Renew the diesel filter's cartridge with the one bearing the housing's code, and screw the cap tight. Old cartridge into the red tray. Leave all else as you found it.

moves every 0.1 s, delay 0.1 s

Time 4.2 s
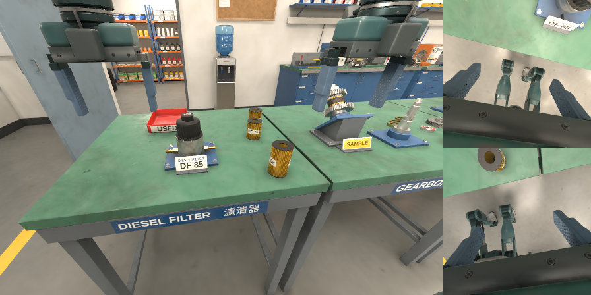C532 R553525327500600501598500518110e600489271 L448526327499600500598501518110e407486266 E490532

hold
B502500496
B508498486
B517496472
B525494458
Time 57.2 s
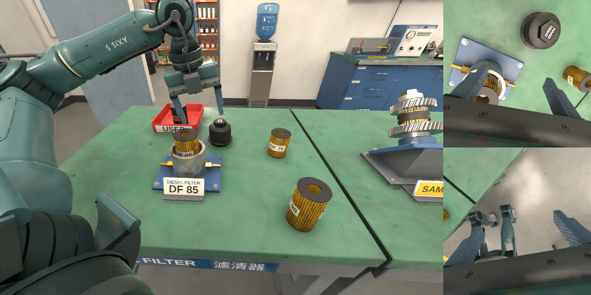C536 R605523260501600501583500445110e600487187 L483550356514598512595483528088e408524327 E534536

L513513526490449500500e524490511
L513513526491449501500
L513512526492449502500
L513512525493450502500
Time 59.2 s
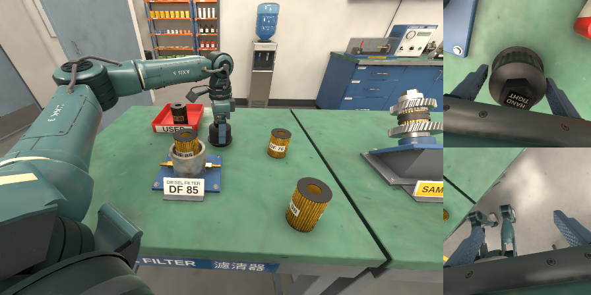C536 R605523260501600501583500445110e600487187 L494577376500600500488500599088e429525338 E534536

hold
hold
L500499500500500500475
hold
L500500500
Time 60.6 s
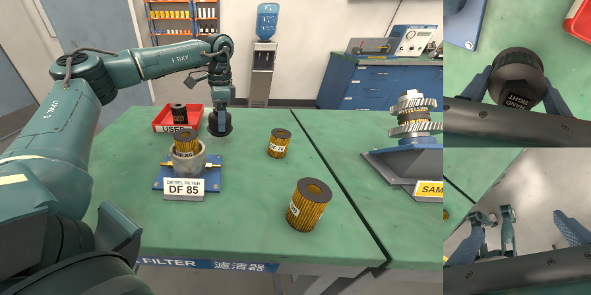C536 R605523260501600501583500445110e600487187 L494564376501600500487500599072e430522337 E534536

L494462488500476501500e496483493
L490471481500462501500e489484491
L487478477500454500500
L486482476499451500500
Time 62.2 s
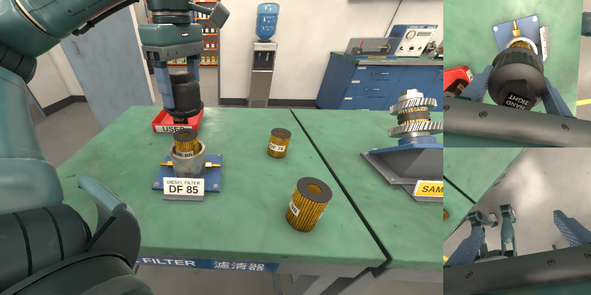C536 R605523260501600501583500445110e600487187 L474533339500600501461501408072e408510321 E534536

L499523497
L500521500
L500515500
hold
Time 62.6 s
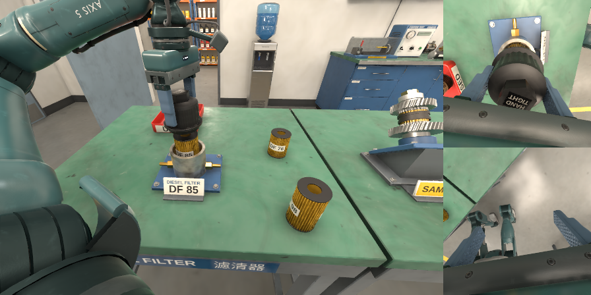C536 R605523260501600501583500445110e600487187 L473541338500600500466500406072e406513321 E534536

hold
hold
hold
L501502501500490500500
L501505500500481500500
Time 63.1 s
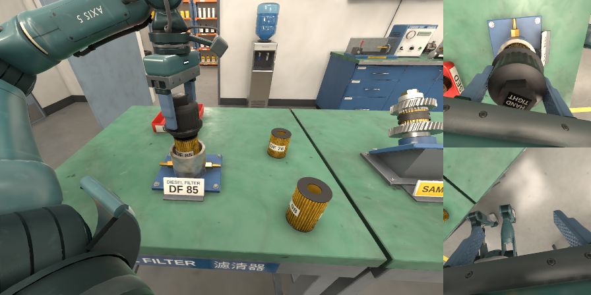C536 R605523260501600501583500445110e600487187 L474542338500600500467500406072e405514321 E534536

L501510500500481500500e498499498
L501514500500485500500
L501517500500491500500
L500520500
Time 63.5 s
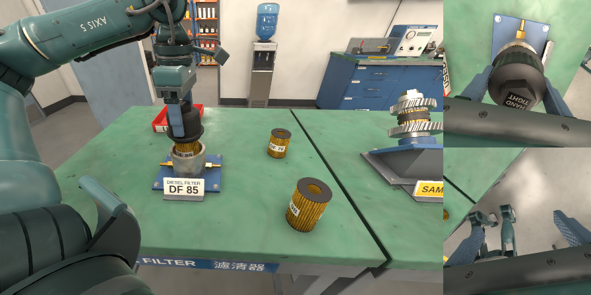C536 R605523260501600501583500445110e600487187 L474547338500600500492500400072e404514321 E534536

L500520500
L500518500
L500514499
L500510500
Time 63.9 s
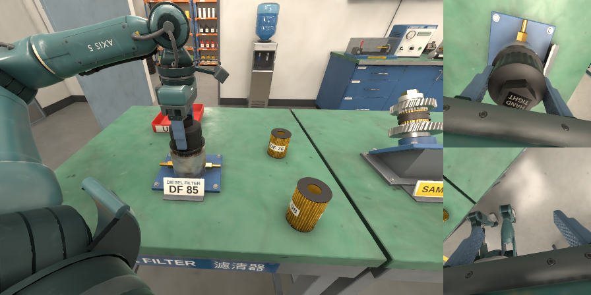C536 R605523260501600501583500445110e600487187 L474556338499600500493500400072e403518321 E534536

L501507499
hold
hold
L501505499500522500500
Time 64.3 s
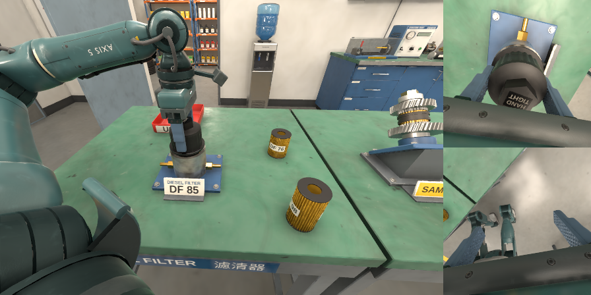C536 R605523260501600501583500445110e600487187 L474556338500600500493500400072e403519322 E534536

L500505499500544500500
L500505499500553500500e499503500
L499505499500553500500e499503500
L499505499500553500500e499505501
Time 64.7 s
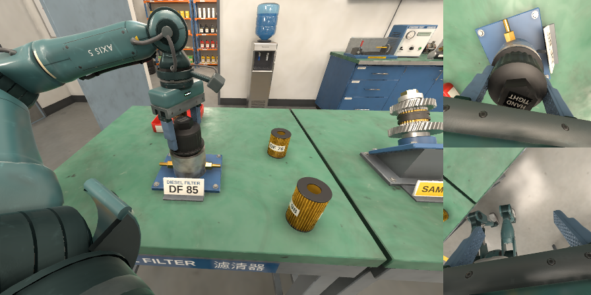C536 R605523260501600501583500445110e600487187 L473556338500600500439500421072e402520322 E534536

L499505499500553500500e497504500
L498505498501554500500
L498505498501554499500
L497505498500554499500
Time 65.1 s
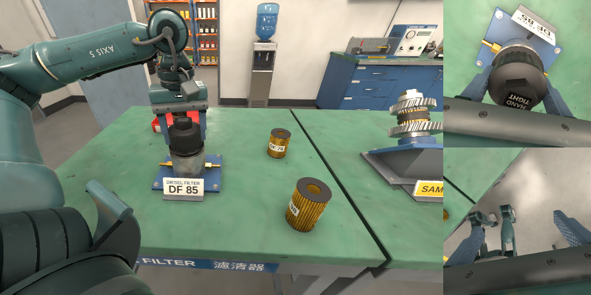C536 R605523260501600501583500445110e600487187 L473557338500600500401500486072e402520322 E534536

L497505498500554499500
L497505498500553499500e498504499
L496505499500553499500e496504498
L496505499500554499500e496505498
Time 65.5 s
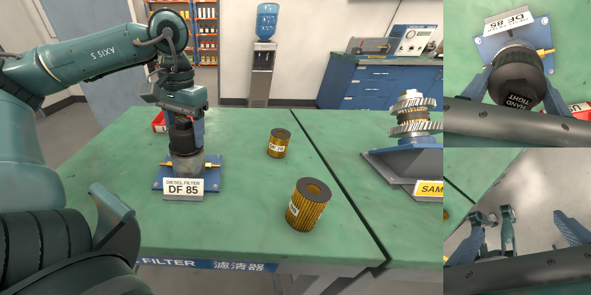C536 R605523260501600501583500445110e600487187 L474557338500600500420500560072e403522323 E534536

L495505499500554499500
L495505499500553500500
L495505500500553500500
L495504500500553500500
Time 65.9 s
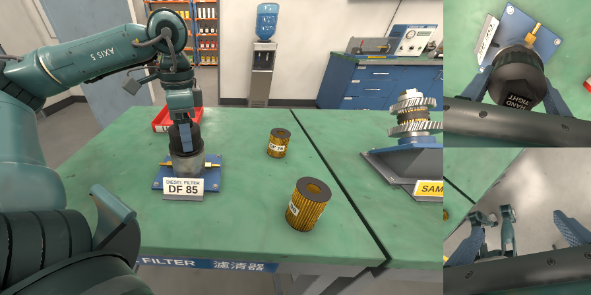C536 R605523260501600501583500445110e600487187 L474557338501600500485500599072e402523323 E534536

L495504501500553500500e497504499
L495504501500553500500e496502498
L495504502500553500500e498503499
L495503502501553500500e498503499
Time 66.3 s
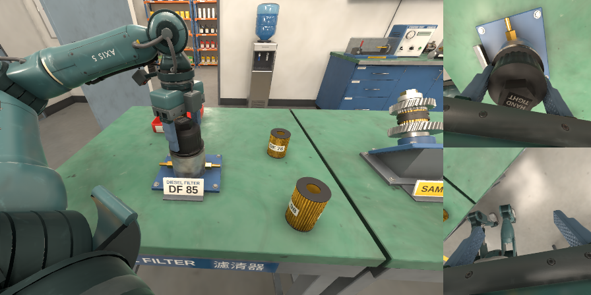C536 R605523261501600501583500445110e600487187 L474557338500600500558500581072e403524324 E534536

L495503502501553500500
L496503503501553500500
L496503503501553499500
L497502503501553499500
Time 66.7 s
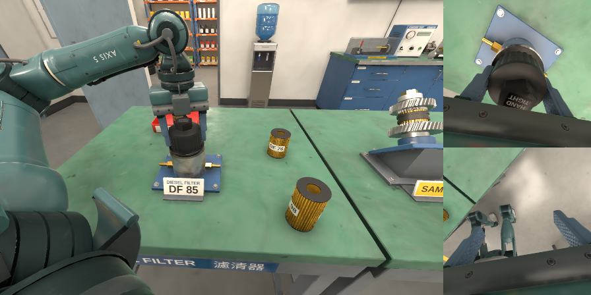C536 R605523261501600501583500445110e600487187 L474557338500600499599500517072e403524324 E534536

L497502503501553499500e498503499
L497502503501553499500
L498502503501553499500
L498501502500553499500
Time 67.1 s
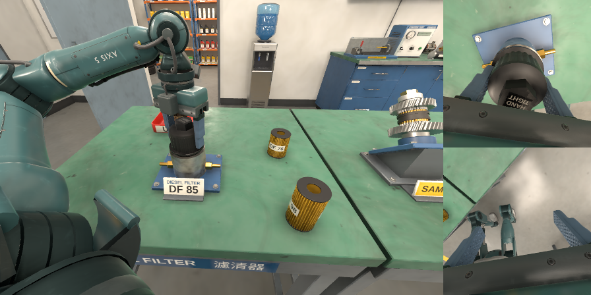C536 R605523260501600501583500445110e600487187 L473557338499600499582500443072e403525325 E534536

L499501502500550499500e498501499
L499501502500532499500
hold
L499501501500503499500
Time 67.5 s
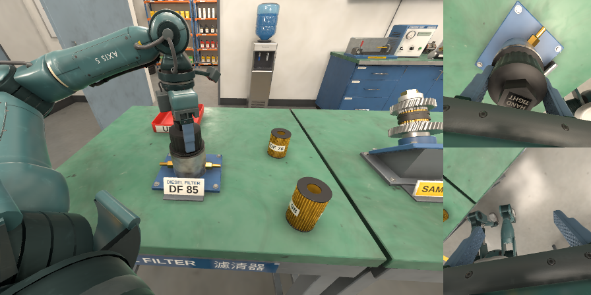C536 R605523260501600501583500445110e600487187 L473557338499600500539500408072e404525325 E534536

hold
hold
L500500500500500500500
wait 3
L500500500500500500510
